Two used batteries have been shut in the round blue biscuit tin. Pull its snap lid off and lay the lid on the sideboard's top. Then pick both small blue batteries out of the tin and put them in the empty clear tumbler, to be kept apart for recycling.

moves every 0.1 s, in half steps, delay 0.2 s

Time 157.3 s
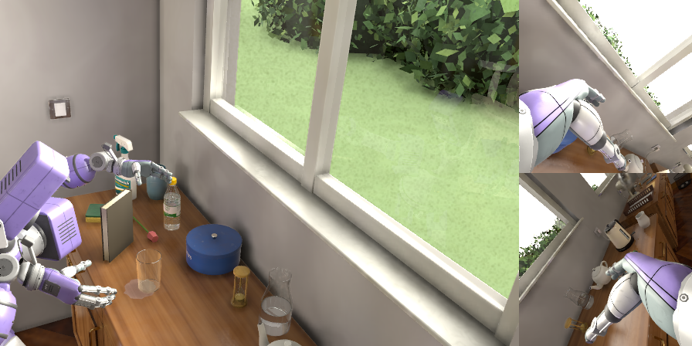C527 R417718517563528572569521431096t515488623i521606624m504606625r487607622e354751448 L428717654561511422421499438096t515512623i521394624m504394625r487393622e314749672

hold
Lm500502500
Li498500500m500519499r500511501
Li496500500m500544485r500542494
Li495500500m502554462r502563467
Lm502539457r503549448
Li498500500m502516470r502521457
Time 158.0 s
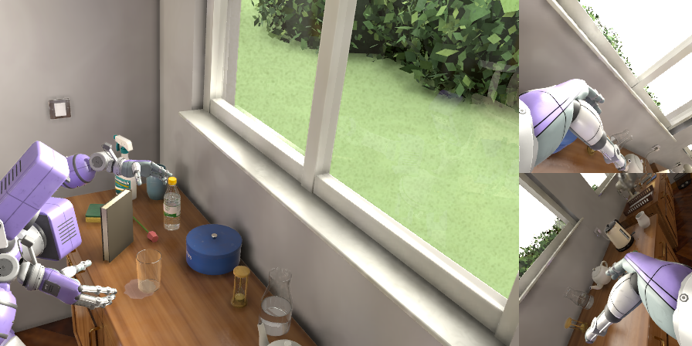C527 R417718517563528572569521431096t515488623i521606624m504606625r487607622e354751448 L428717654561511422421498438080t515512623i517394624m504440608r488439612e314749672

Lr501502478
Lm500501494r500500492
Lm500500496
R500494500 L500494500m500500497e505506504
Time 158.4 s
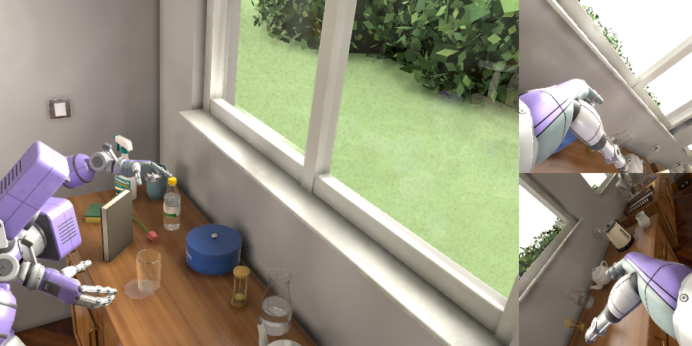C527 R417718517563528572569521431096t515488623i521606624m504606625r487607622e354751448 L428717654561511422421499438072t515512623i515395624m506456577r490460568e314749672

R497478501e493474497 L497480501e515512506
R497460501e484452496 L497462501e522508509
R497448501499500497500e484440496 L497450501499500497500e527498509
R500444500e489442500 L500446500e530492512
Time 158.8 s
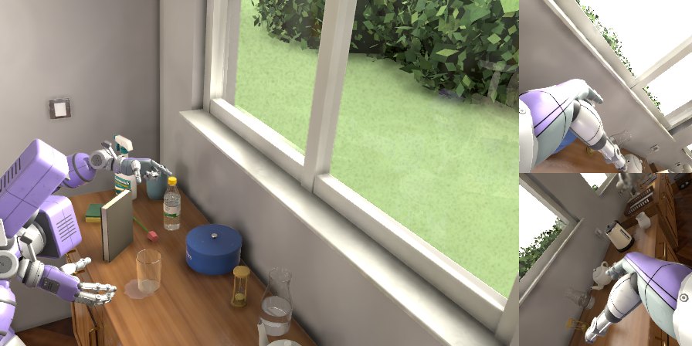C527 R416713517563528572569521431096t515488623i521606624m504606625r487607622e352746448 L428713654561511422421499438072t515512623i515394624m506456574r490460566e317750673

R500450500e490448502 L500450500e528486512
R500452500e487450501 L500452500e524482510
R500464500e485458500 L502462501e525488508
R501474498501500503500e480466500 L503472499501500503500e528494505
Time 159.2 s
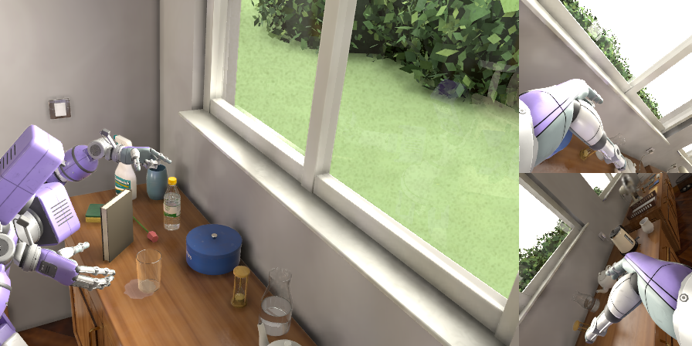C527 R416702518564528572569520431096t515488623i521606624m504606625r487607622e350734448 L428702654561510422421499438072t515512623i515394624m506456574r490460566e322748675

R505494498e480482500 L505490498e523504501
Le518508499
hold
hold
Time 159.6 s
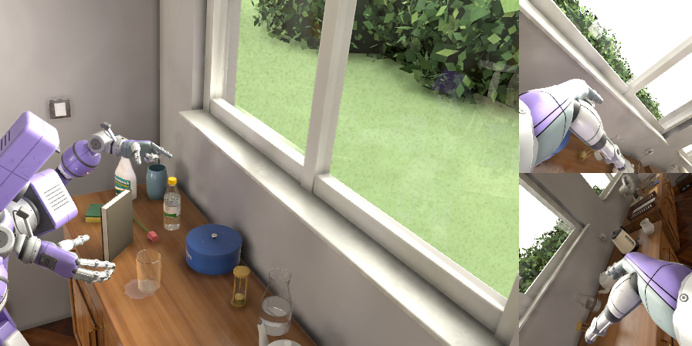C527 R417700517563528572569521431096t515488623i521606624m504606625r487607622e346730448 L428699654561511422421498438072t515512623i515394624m506456574r490460566e327748675

L497498501
L500500500t500498501i500502501
L506506502503498503500t500493502i500507502
L516514504504494506500t500488501i500512501
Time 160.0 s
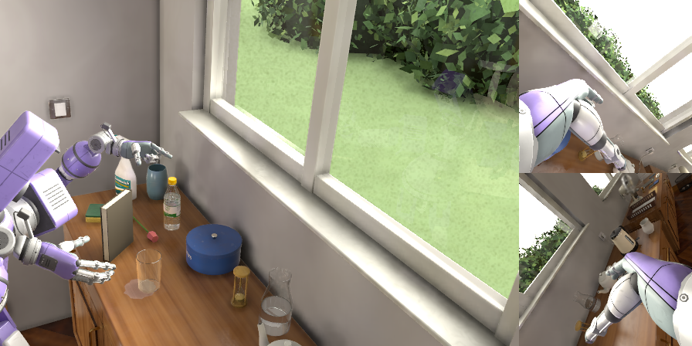C527 R417700517563528572569521431096t515488623i521606624m504606625r487607622e347730448 L428699654561511422421498438071t515512623i515395624m506456574r490460566e327748675

L525522508506490511500t500487500i500511500
L531532509508486516500t500491500i500508498
L541540511511482520500i499509490
L547546511512480522500t500498497i500512483
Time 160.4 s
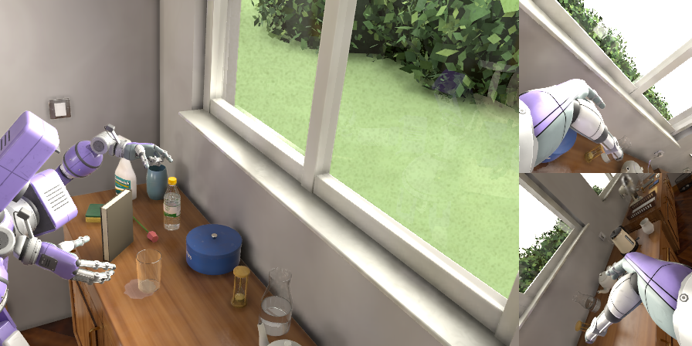C527 R417699517563528572569521431096t515488623i521606624m504606625r487607622e347730448 L433704656565520427426495433049t515497626i515410625m506456574r490460566e327744677

L550548514513480525500t500494492i501510485
L552552515515478526500t501488483i502509492
L555552514515476526500i501503498
L555552514515476526500t501490490i501504500e560470516
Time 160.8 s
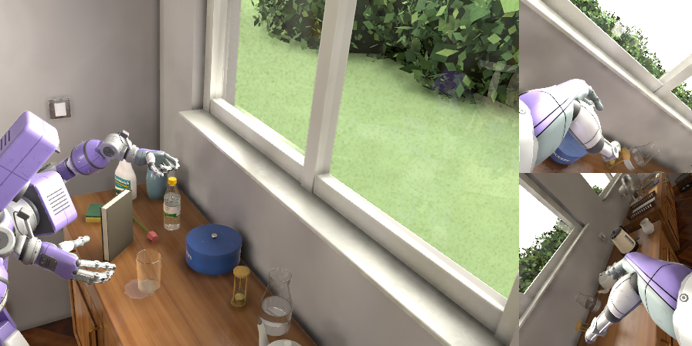C527 R417699517563528572569521431096t515488623i521606624m504606625r487607622e347730448 L444715659570538439438490422033t516489617i516424608m506456574r490460566e332735680

Re504502502 L555552514514478528500t499497499i500502499e573482511
L556552512514478528500t499494500i501509497m500500498r500499498e580490505
Re501500503 L556550512515476526500t500497499i500502500m500501500r500499500e579480503
L553552513517476527500t501496498m500500501r500500501e580478496
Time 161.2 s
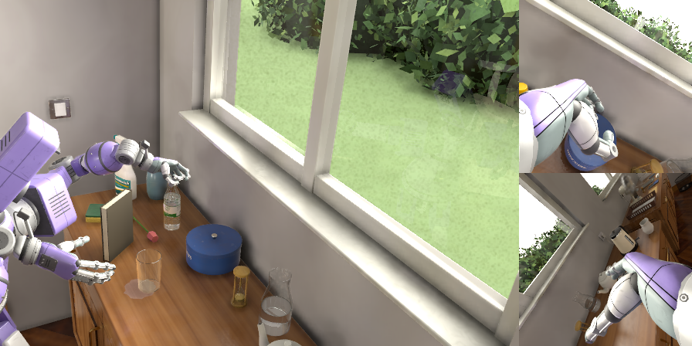C527 R417699517563528572569521431096t515488623i521606624m504606625r487607622e347730448 L456727663569558456454488412022t516480608i517430607m506456574r490460566e347731683

L555550514517478527500t501495497i500504499m500500499r500500499e581476493
L557554513515478526500t501499499i500499500m500499500r500501500e583474487
L559560514515478526500e586474481
L557566513515478526500t500502501m500500501r500500501e584476476
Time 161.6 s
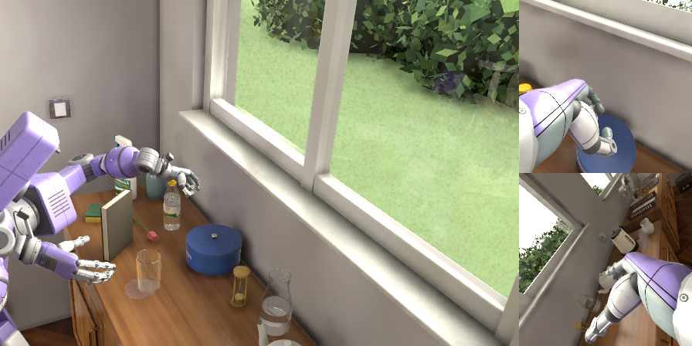C527 R417699517563528572569521431096t515488623i521606624m504606625r487607622e347730448 L467739666562574475471492405015t517475605i517433606m506456573r490460565e364726681

L556574512512480522500
L547576511510484517500
L537574509507488514500
L527566507507492509500
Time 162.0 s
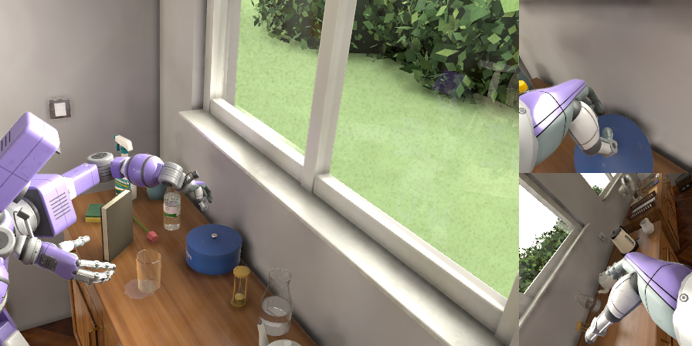C527 R417699517563528572569521431096t515488623i521606624m504606625r487607622e347730448 L478754669551585490485497401019t517477606i517430607m506456574r490460566e380722676

L522560505504494506500
L517552505502496505500e525494487
L513542505503496503500e520492489
L509534504e516494492
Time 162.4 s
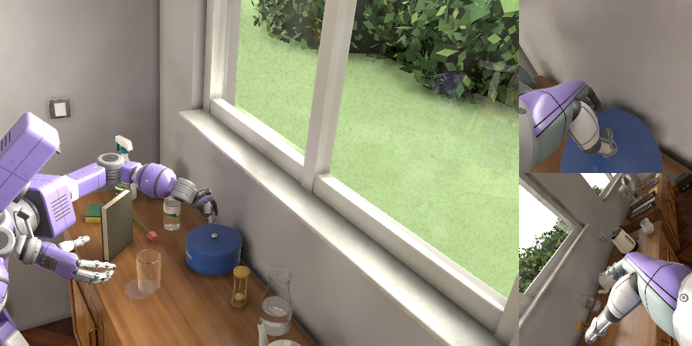C527 R417699517563528572569521431096t515488623i521606624m504606625r487607622e347730448 L483767671546589495490499400019t517477606i517430607m506456574r490460566e387721673

L506520502e509498495
L502506501499500502500
hold
L500500500500500500500
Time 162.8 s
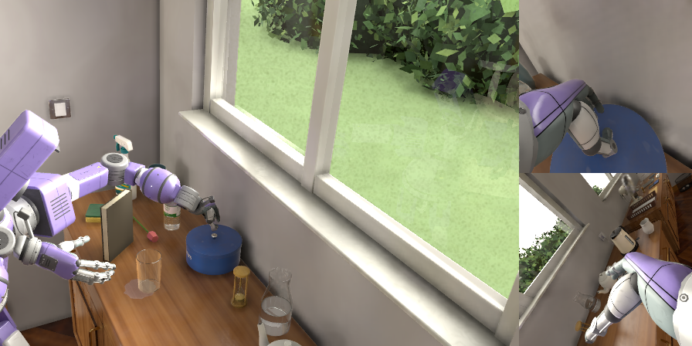C527 R417699517563528572569521431096t515488623i521606624m504606625r487607622e347730448 L485772672545589496491500400019t517477606i517430607m506456574r490460566e389720671

hold
hold
L498510495
L493520491
L491532485
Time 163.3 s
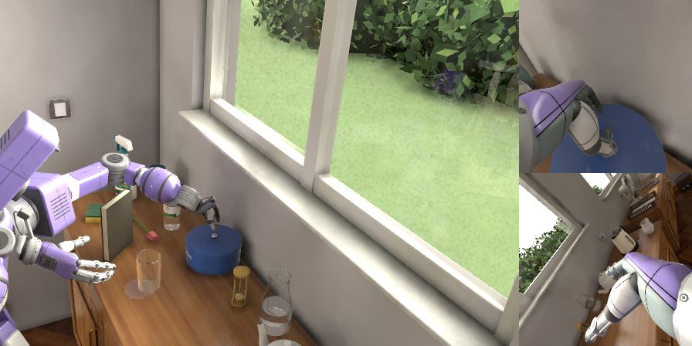C527 R417699517563528572569521431096t515488623i521606624m504606625r487607622e347730448 L484773671545589496492500400019t517477606i517430607m506456574r490460566e389720671

L491538485
L494538489e507496499
L496532494e510492498
L499524497
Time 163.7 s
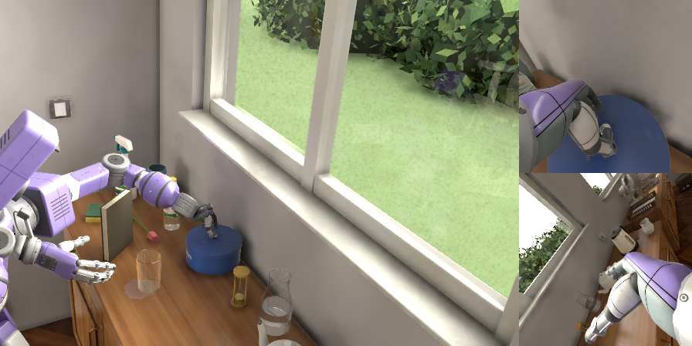C527 R417699517563528572569521431096t515488623i521606624m504606625r487607622e347730448 L483780669545589496491500400019t517477606i517430607m506456574r490460566e390720671

L498520499
L500510500
hold
hold
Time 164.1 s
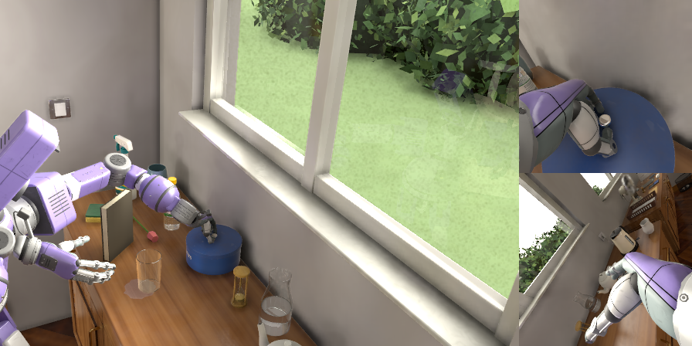C527 R417699517563528572569521431096t515488623i521606624m504606625r487607622e347730448 L482784668545589496491500400019t517477606i517430607m506456574r490460566e391719670

L500500500t500498500i500502500
Lt500495500i500504500
Li500504500
Li501504500
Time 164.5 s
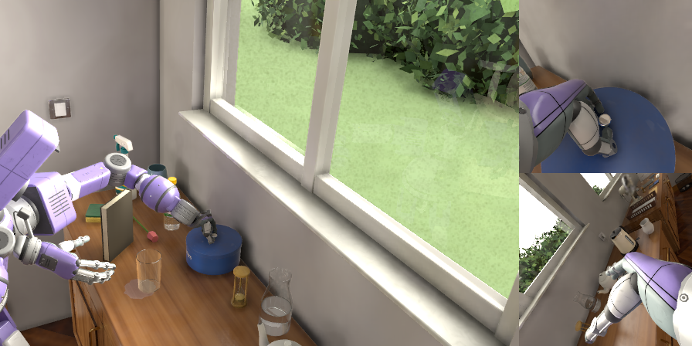C527 R417699517563528572569521431096t515488623i521606624m504606625r487607622e347730448 L482784668545589496491500400016t517475606i517432607m506456574r490460566e391719670

Lt500502500i500504501
Lt500503500i500505501
Li500505500
Li501506500
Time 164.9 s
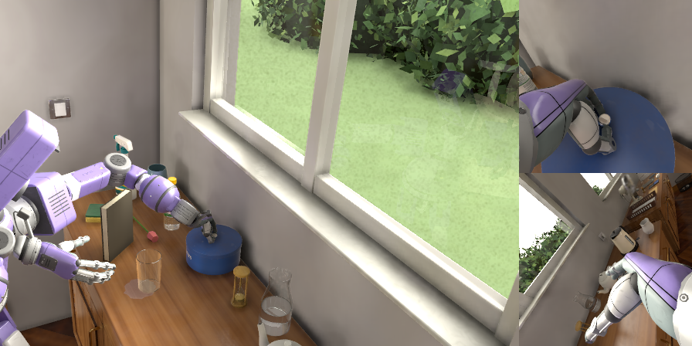C527 R417699517563528572569521431096t515488623i521606624m504606625r487607622e347730448 L482784668545589496491500400013t517475606i518436608m506456574r490460566e391719670

Li501506500
Li501505500
Lt500499500i500502499
Lt500495499i500504497m500500498r500500498
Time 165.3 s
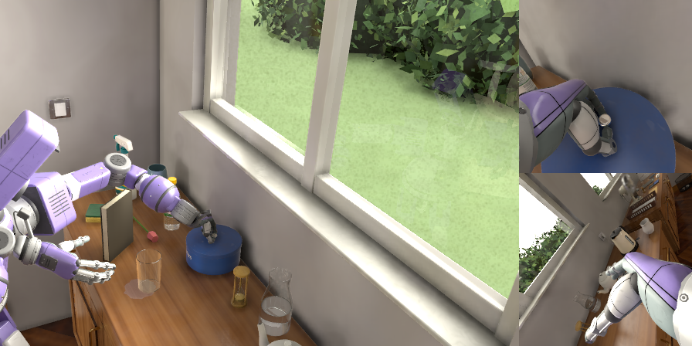C527 R417699517563528572569521431096t515488623i521606624m504606625r487607622e347730448 L482784668545589496492500400012t517476607i519442609m506456574r490460566e391719670

Lt500492498i501506496m500500497r500500497
Lt500495499i501505497m500500497r500500497
Lt500500499i501503498m500500497r500500497
L499496502m500500497r500500497
L499490502m500500497r500500497
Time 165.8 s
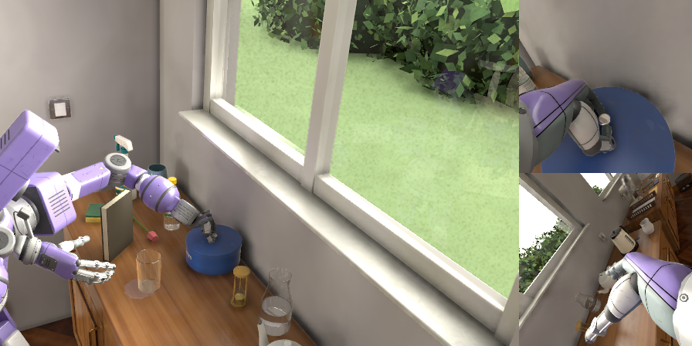C527 R417699517563528572569521431096t515488623i521606624m504606625r487607622e347730448 L482784668545589496491500400007t517471607i518442608m506456571r490460563e391719670

L500480500t500499499m500500497r500499497
L500476500m500500497
L500472500
L500468500t500498499i500504497m500499498r500499498
